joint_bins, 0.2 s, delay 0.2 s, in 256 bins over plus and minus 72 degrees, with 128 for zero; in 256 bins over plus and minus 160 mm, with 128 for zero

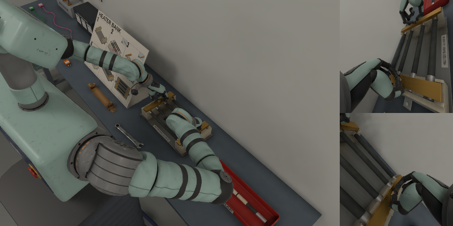R joints 40 41 -64 106 43 -90 106, 452 -143 61, 0 1 -100, 99 -11 0, 2, tips 14 28 90, 17 48 92, 5 37 53. L joints 54 42 -75 89 65 -43 31, 489 88 58, 0 0 -100, -69 72 0, 2, tips 14 -29 89, 17 -49 91, 5 -38 52. Torso joints 391. Base. Camera -108 -540 1011, 46 44 -77, 68 -74 -1

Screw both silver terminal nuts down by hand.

128 128 128 128 128 128 128 0 129 127 129 128 128 128 128 129 127 128 128 128 128 128 128 128 0 128 128 128 128 128 128 128 128 128 128 128 128 128
